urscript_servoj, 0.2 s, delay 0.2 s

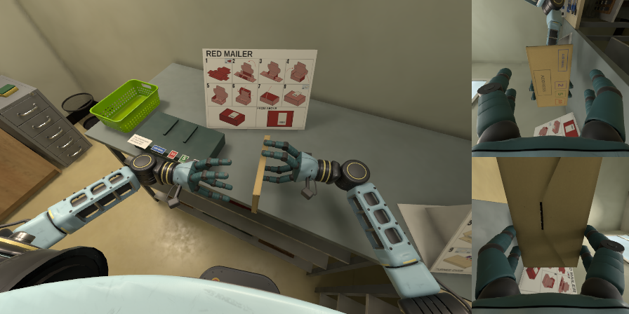R joints 9 27 -22 100 112 -63 -77, 432 -17 956, 6 100 -5, 6 4 100, 96, tips 19 -57 132, 19 55 132, -19 56 132, -19 -57 132. L joints -5 52 -24 113 139 -57 -98, 347 81 959, 0 -100 0, 0 0 -100, 112, tips 18 66 131, 19 -66 131, -19 -66 131, -19 66 131. Torso joints 705. Base. Head 10 54. Camera 124 14 1395, 57 10 -81, 18 -98 0
servoj([0.1580, 0.4704, -0.3859, 1.7482, 1.9477, -1.1009, -1.3434]) # right
rq_move(36) # right
set_thumb([0.019, -0.057, 0.132]) # right
set_index([0.019, 0.055, 0.132]) # right
set_middle([-0.019, 0.056, 0.132]) # right
set_ring([-0.019, -0.057, 0.132]) # right
servoj([-0.0815, 0.9143, -0.4117, 1.9771, 2.4193, -0.9997, -1.7116]) # left
rq_move(0) # left
set_thumb([0.018, 0.066, 0.131]) # left
set_index([0.019, -0.066, 0.131]) # left
set_middle([-0.019, -0.066, 0.131]) # left
set_ring([-0.019, 0.066, 0.131]) # left
set_torso([0.705])
set_base([0.000, 0.000, 0.0000])
set_head([0.1805, 0.9490])

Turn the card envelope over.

servoj([0.1800, 0.4328, -0.3842, 1.6935, 1.9956, -1.1750, -1.4402]) # right
rq_move(69) # right
set_thumb([0.019, -0.050, 0.133]) # right
set_index([0.019, 0.043, 0.134]) # right
set_middle([-0.019, 0.046, 0.134]) # right
set_ring([-0.019, -0.046, 0.134]) # right
